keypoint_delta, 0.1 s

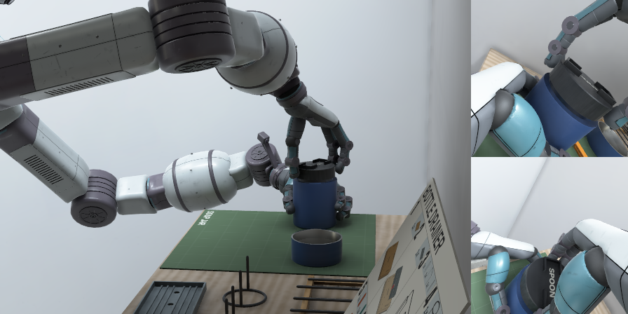R 163 374 1642, 0 100 -2, 87 1 49, 85, tips 21 5 153, 30 110 155, 6 111 155. L 162 466 1632, -7 33 -94, -100 2 8, 83, tips 27 -7 153, 32 -109 154, 7 -112 154. Base. Camera 505, 0 21 98, 100 2 0

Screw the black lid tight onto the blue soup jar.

R501501499510500503488500506t501510500i500494500m500497499 L500508500513499498484501501t497460495i498527498m499514499 B500500500
